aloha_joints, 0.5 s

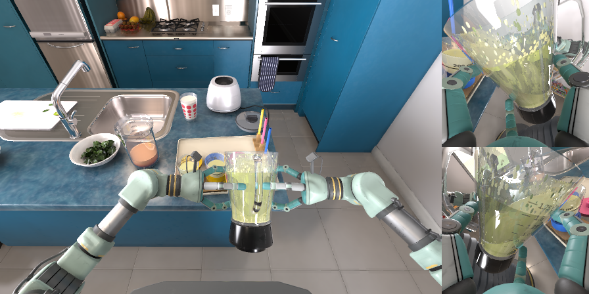R joints 23 47 -31 98 140 -64 87, 470 -136 147, 17 96 -21, 52 -27 -81, 122, tips 0 -75 146, 55 46 144, -42 44 145. L joints 27 23 -34 99 115 -64 103, 473 -36 142, 9 -98 -19, -54 -21 81, 120, tips 0 76 146, 50 -46 145, -44 -41 145. Torso joints 504. Base. Head 0 43. Camera 111 -2 644, 73 0 -69, 0 -100 0
[0.465, 0.407, -0.599, 1.722, 2.002, -1.123, 1.798, 0.84, 0.000, 0.076, 0.146, 0.050, -0.046, 0.145, -0.044, -0.041, 0.145, 0.403, 0.812, -0.549, 1.718, 2.440, -1.115, 1.525, 0.86, 0.000, -0.075, 0.146, 0.055, 0.046, 0.144, -0.042, 0.044, 0.145, 0.504, 0.000, 0.000, 0.000, 0.001, 0.750]

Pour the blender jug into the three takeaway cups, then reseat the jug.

[0.471, 0.382, -0.608, 1.717, 2.010, -1.113, 1.808, 0.74, 0.000, 0.067, 0.148, 0.050, -0.029, 0.148, -0.044, -0.025, 0.147, 0.410, 0.789, -0.560, 1.725, 2.449, -1.114, 1.532, 0.75, 0.000, -0.067, 0.148, 0.051, 0.029, 0.148, -0.043, 0.025, 0.147, 0.504, 0.000, 0.000, 0.000, 0.001, 0.750]
